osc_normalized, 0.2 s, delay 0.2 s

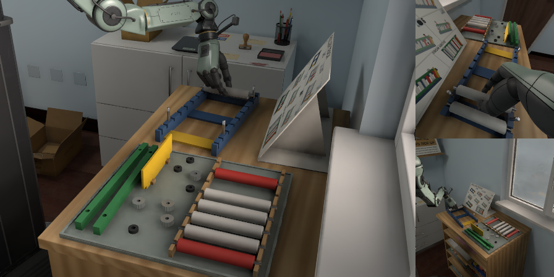R 471 509 67, 38 29 -88, 16 -96 -24, 10, tips 19 36 148, 21 76 150, 9 54 75, -13 51 67. Base. Camera 1153 -718 668, -45 74 -49, 84 54 4

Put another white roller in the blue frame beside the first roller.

[0.006, -0.007, -0.001, 0.000, 0.000, 0.000, 1.00, 0.000, 0.000, 0.000, 0.000, 0.000, 0.000, 0.000, 0.000, 0.000, 0.000, 0.000, 0.000, 0.000, 0.000, 0.000]
